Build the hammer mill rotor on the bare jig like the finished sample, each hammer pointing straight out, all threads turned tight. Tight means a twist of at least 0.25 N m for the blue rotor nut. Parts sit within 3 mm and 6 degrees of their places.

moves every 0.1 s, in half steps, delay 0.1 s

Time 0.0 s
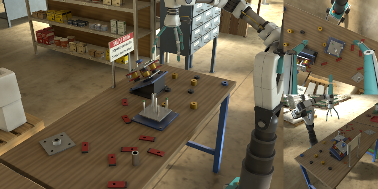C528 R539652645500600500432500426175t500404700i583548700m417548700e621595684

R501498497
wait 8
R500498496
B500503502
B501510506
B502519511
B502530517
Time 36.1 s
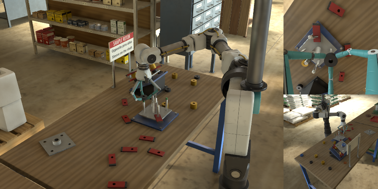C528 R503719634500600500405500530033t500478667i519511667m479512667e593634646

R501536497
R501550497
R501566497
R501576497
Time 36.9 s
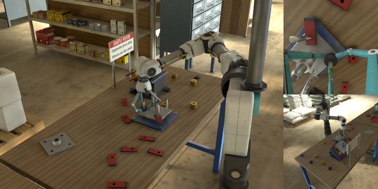C528 R503738634501600500405501531033t500478667i519511667m479512667e590639646

hold
hold
hold
hold
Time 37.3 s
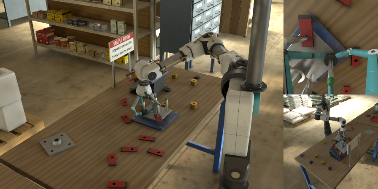C528 R503742634500600500405500531033t500478667i519511667m479512667e589640646

hold
Rt500507497i488496495m512493493
R502496499t500502499i496499498m504498498
Rt500499500i501500500m500500501
R501490497t500499500i501500500m499500500
R501472497t500498500i502501500m498501500
R501446497t500498500i502501500m498501500
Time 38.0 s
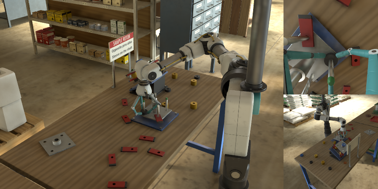C528 R503742634500600500405500531036t500476667i521512667m478513667e590640646

R501408497t500495500i505503500m496502501
R504376498m497501500e523468502
R508354507m498501500e526462503
R520348521e533462499
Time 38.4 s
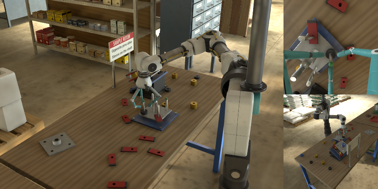C528 R503727634500600500405500531046t500471667i525515667m474515668e592637646

R541368549499498498500
R562396578
R579438603499496498500
R589474618
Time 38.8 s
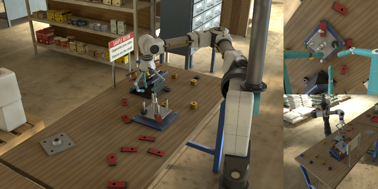C528 R507709640500600500405500531047t500471667i526515667m474515667e600632646

R593506626502496499500
R594526627502496499500
R595540625502494499500
R594550623
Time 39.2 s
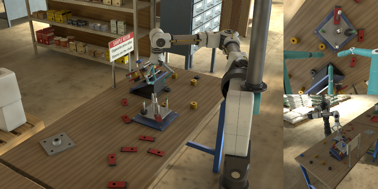C528 R523708663500600499404500528047t500471667i526515667m474515667e613636646

R593554621502494499500
R593558621
R593558621502494499500
R593558621
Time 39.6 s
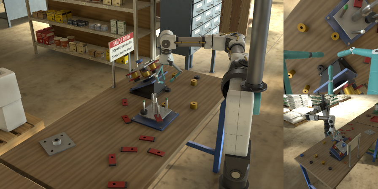C528 R537717682500600499403500525047t500471667i526515667m474515667e621640645

R592558619502496499500
R590558620503496501500
R588556617503496501500
R585552610
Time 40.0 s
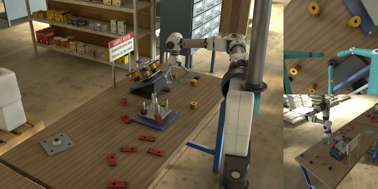C528 R551727702500600499403500523047t500471667i526515667m474515667e623642645

R570542590e460498509
R554530567e460498509
R532516540e467496506
hold
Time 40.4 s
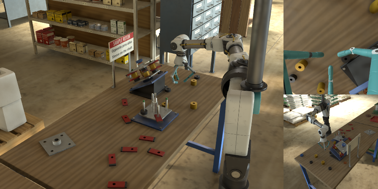C528 R562735717500600499402500522047t500471667i526515667m474515667e619642645

hold
R504496498502500499500
hold
hold
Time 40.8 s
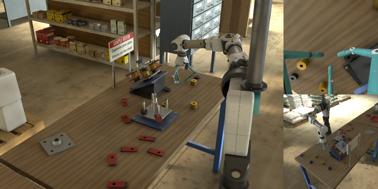C528 R563735719500600500402500522047t500471667i526515667m474515667e617641646

R490498503t500495514i505503514m495503514
R478498509t500488529i510506529m490506529
R468498516t500487528i510506528m490506528
R463498519t500493515i506503516m494503516
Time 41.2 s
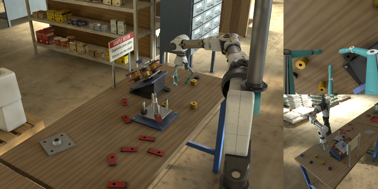C528 R561736720500600500402500522068t500460690i535520690m464520690e615641646

R463498519t500498505
R463500519m500500501
R463502519
R464504518
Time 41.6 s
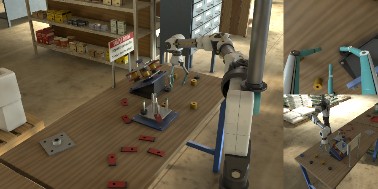C528 R555736724500600500402500522076t500456700i539522699m461522700e605641647

R473508514
R485510505
R495508498
hold
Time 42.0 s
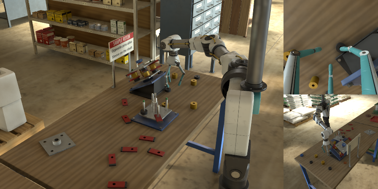C528 R550738727500600500402500522076t500456700i539522699m461522700e593643646

R501498493
hold
hold
hold
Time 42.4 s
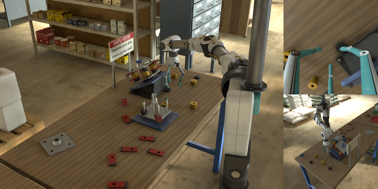C528 R550739727500600500402500522076t500456700i539522699m461522700e592643646

hold
hold
R504494491
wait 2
R504494491
hold
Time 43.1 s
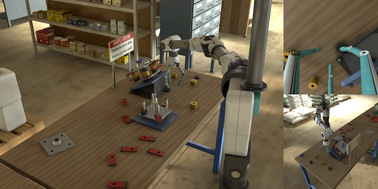C528 R550739727500600500402500522076t500456700i539522699m461522700e592643646

hold
hold
hold
R503500492
R502506490
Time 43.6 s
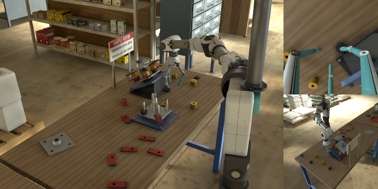C528 R550739727500600500402500522076t500456700i539522699m461522700e593643646

R502510490
R502512490
R506508490
R513504487
